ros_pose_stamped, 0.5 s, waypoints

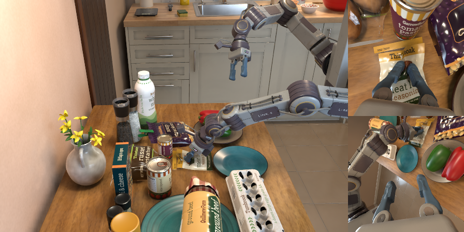R 433 -74 255, 12 66 -74, 53 -67 -52, 45. L 617 94 17, 44 -24 -86, -46 -89 0, 7. Base. Camera 663 1025 725, 0 -87 -50, -100 1 -2
right_pose: {position: {x: 0.4333, y: -0.0738, z: 0.2554}, orientation: {x: -0.902, y: -0.238, z: -0.151, w: 0.326}}
right_gripper: {position: 0.0450}
left_pose: {position: {x: 0.6166, y: 0.0936, z: 0.0173}, orientation: {x: 0.938, y: -0.230, z: 0.253, w: 0.064}}
left_gripper: {position: 0.0074}
base: {forward: 0.0000, left: 0.0000, turn_left: 0.000}

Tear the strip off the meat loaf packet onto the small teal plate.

right_pose: {position: {x: 0.4479, y: -0.0563, z: 0.2504}, orientation: {x: -0.902, y: -0.238, z: -0.151, w: 0.326}}
left_pose: {position: {x: 0.5946, y: 0.0913, z: 0.0891}, orientation: {x: 0.896, y: -0.276, z: 0.325, w: 0.126}}
left_gripper: {position: 0.0079}
